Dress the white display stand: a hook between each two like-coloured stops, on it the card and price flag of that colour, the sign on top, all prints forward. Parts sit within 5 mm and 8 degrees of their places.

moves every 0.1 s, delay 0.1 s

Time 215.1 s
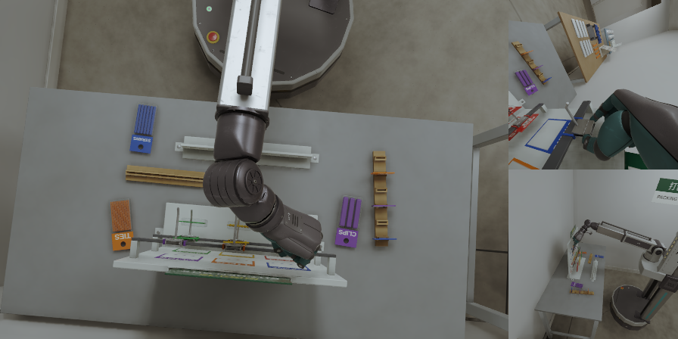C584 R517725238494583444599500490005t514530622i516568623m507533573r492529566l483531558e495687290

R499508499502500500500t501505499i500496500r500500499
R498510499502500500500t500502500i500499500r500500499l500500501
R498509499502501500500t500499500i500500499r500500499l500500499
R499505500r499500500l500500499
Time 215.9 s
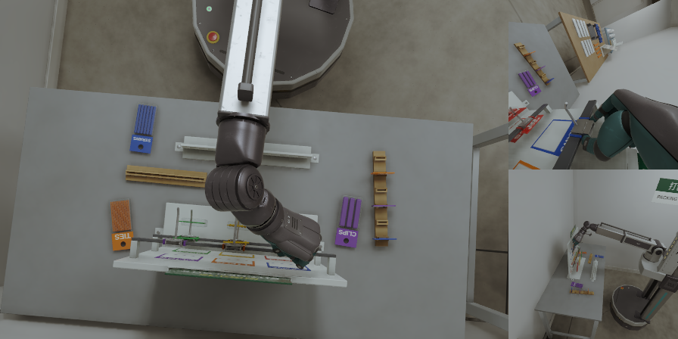C584 R517730237493584447599501489008t514528622i515570623m507533573r492529567l483531558e496690288

Ri500510499m500500506r500500505l500500505
Rt501494500i500508499m500501505r500500505l500499507
Ri500502500m500500507r500500505l500500506
Ri500498500m500501506r500501503l500500505
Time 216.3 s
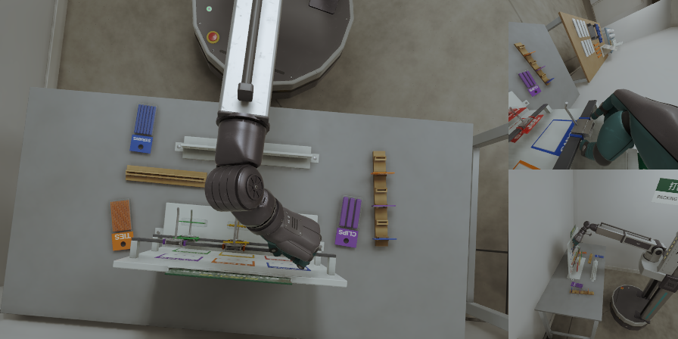C584 R517730237493584447599501489022t515520622i515580623m507534579r492529572l482530564e496690288

Ri500496500m499503507r500501503
Ri500496500l500501502
R499496502m500501502r499501502l500501502
R499492505m500501501
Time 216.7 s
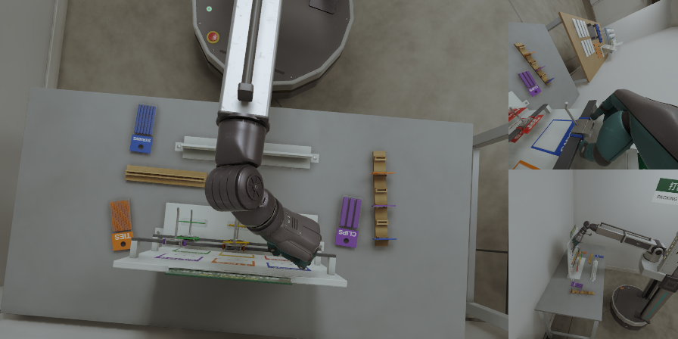C584 R517729237493584447599501489022t515519622i516576623m506536586r492530576l482531568e496690289

R499487509r500501501l500501502
R499483511
R499485509l500501502
R499490506
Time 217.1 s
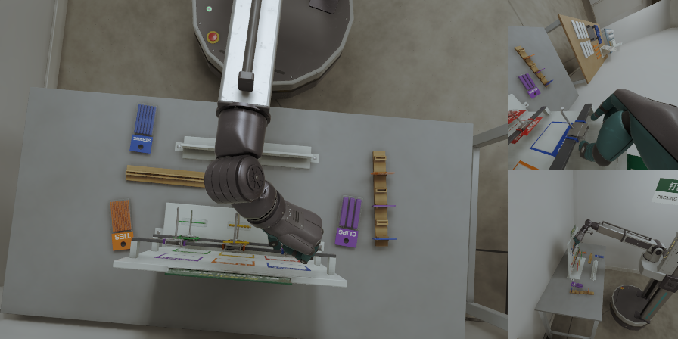C584 R518723241493584447599501489022t515519622i516576623m506537587r492531578l482532570e496684292

R499495503
hold
hold
hold
Rt500497500i500504500m500501503
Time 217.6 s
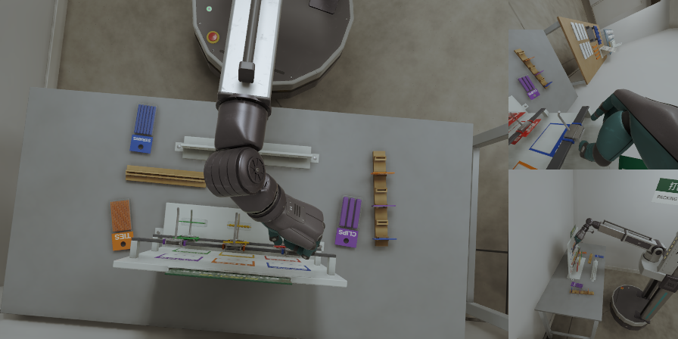C584 R518722243493584447599501489022t515519622i516576623m506537587r492531578l482532571e496683293

Rt500488501i502514499m499509518
Rt500478501i505521498m498534533
Rt500477500i505522496m499556531
Rt500483499i506515497m500551518
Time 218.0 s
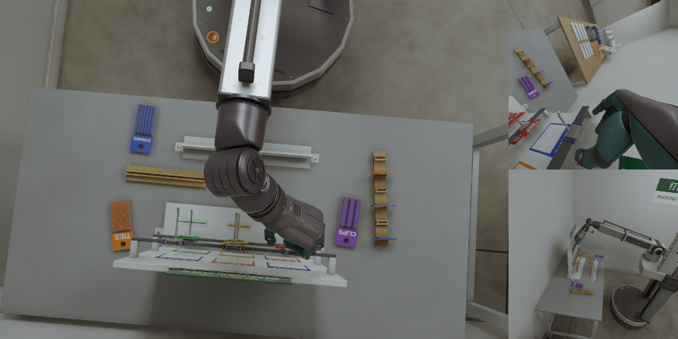C584 R518722243493584447599501489068t515499624i520596621m504569620r492531578l482532571e496683293

Rt500491498m503533503
Rt500496499m502517498
hold
Rt500501500i500499501m500499500
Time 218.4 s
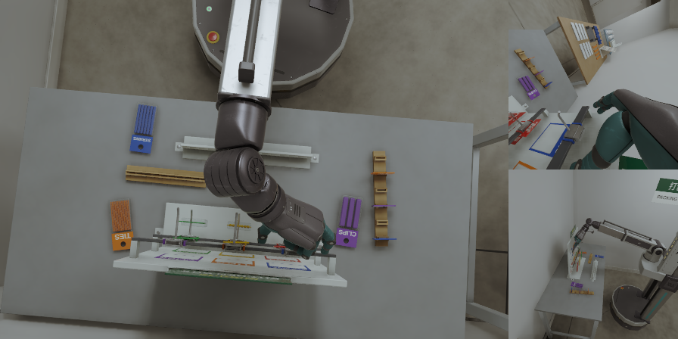C584 R518722243493584447599501489093t515490622i524604619m506604623r492531578l482532571e496683293

R498500498499501498500t500505500i500495501m500493500
R497500496498503496500t500509500i500492502m500490500
R494501494496505494500t500510500i500491503m500490500
R491502494494508492500t500510500i500493502m500495500
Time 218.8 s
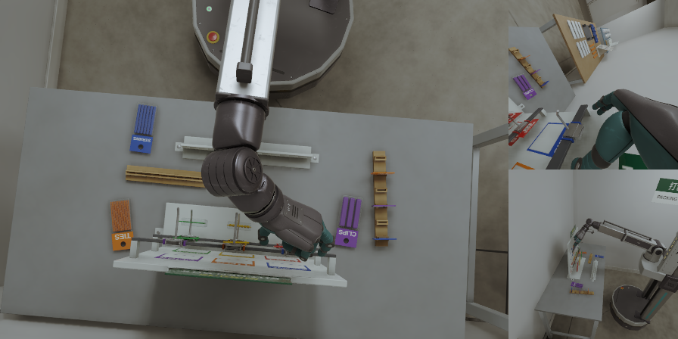C584 R517722241496583444599495485081t515499622i524596621m506594623r492531578l482532571e494686294

R487502498492510490500t500504500i500494502m500496500
R482501504492512489500t500504500i500497501
R478501508492513489500t500501500i501500500l501500500
R477501511492513490500t500507500i500498500m500496500r500499498l501500498
